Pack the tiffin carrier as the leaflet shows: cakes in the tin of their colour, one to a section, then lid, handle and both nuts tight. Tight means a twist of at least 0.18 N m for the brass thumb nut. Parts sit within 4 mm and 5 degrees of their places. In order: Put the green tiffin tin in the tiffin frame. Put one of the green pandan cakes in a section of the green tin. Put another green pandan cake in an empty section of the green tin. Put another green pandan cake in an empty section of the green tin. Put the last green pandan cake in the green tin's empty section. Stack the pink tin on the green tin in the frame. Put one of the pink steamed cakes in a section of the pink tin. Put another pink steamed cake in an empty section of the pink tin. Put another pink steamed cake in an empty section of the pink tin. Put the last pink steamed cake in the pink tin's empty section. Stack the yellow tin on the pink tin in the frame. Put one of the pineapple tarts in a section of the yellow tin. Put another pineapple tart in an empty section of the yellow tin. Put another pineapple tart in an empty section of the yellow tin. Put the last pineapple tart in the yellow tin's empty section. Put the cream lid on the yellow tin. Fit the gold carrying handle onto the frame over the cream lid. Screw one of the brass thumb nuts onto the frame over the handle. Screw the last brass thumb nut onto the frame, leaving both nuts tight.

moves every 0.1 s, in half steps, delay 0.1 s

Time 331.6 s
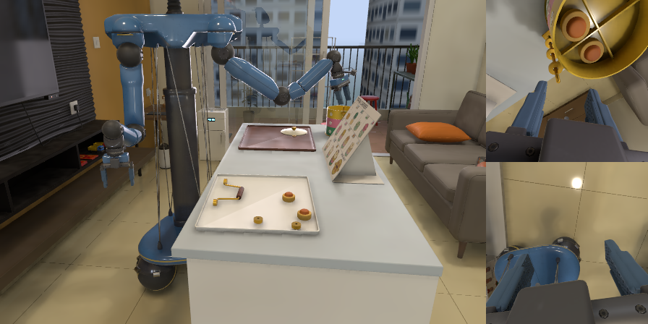C520 R372644587501600495402500483094e370610666 L629585710536593496576473559051e543582705

L443520414496504483500
L441520415496504488500
L442520416496502488500
L444520417497502486500
L451520428497502486500
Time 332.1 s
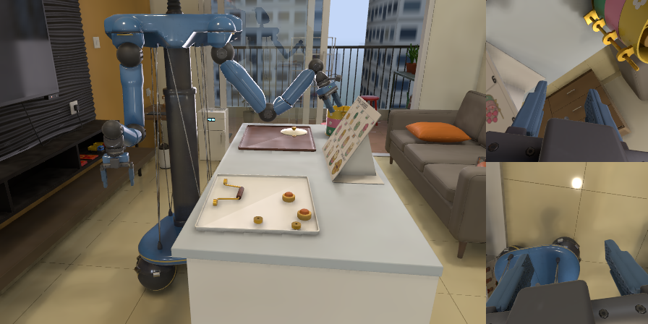C520 R372644587501600495402500483094e370610666 L613590688550586492572463559051e525597695

L463522446496502488500
L477524466498502489500
L489526484
L497520493499502497500
hold
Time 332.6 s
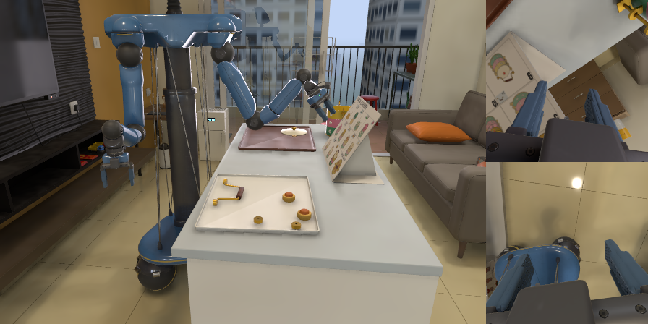C520 R372644587501600495402500483094e370610666 L605596677558581490569458559051e513603693

hold
hold
B501500500
B505498500
B511496500
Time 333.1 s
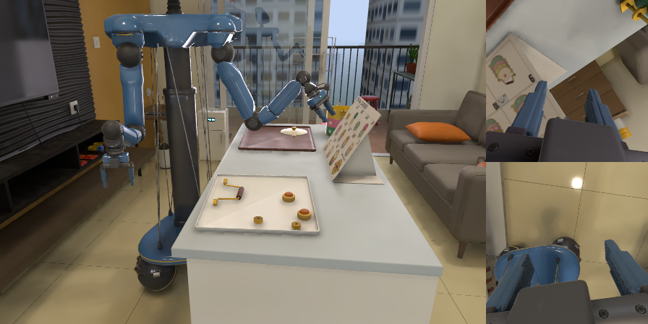C520 R372644587501600495402500483094e370610665 L605597677558581490569458558051e513603692

L499500497 B516495500
B521493500
B526491500
B530490500
B533490500
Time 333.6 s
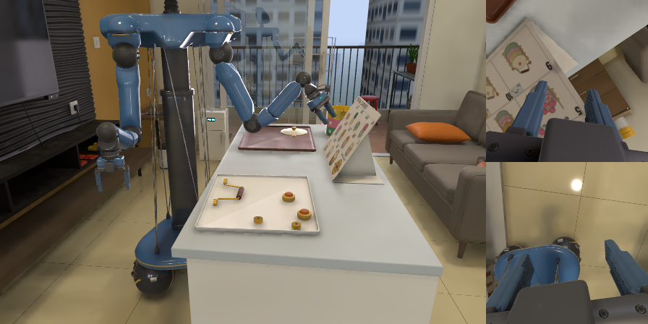C520 R370644574501600495402500483094e368610652 L603597664558581490569458558051e511603680

B535489500
B538488500
B540487501
B541486501
B541486500
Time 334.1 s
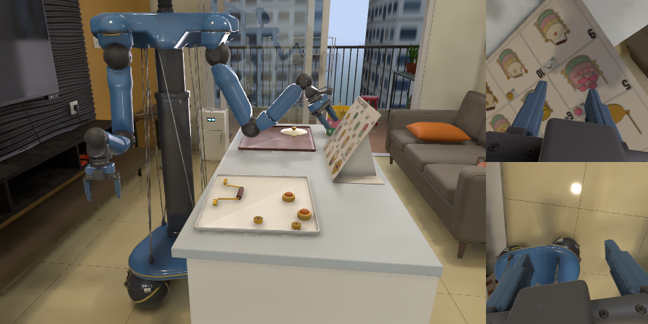C520 R367644552501600495402500482094e365610630 L600597642558581490569458558051e508603658

B540487500
B539487500
B537488500
B535489500
B532490500
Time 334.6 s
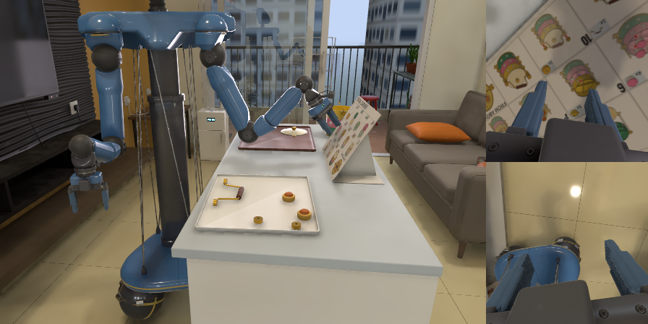C520 R364645529501600495402500482094e362610608 L597597620558581490569458558051e505603636

B528490500
B524492500
B519494500
B514495500
B509497500
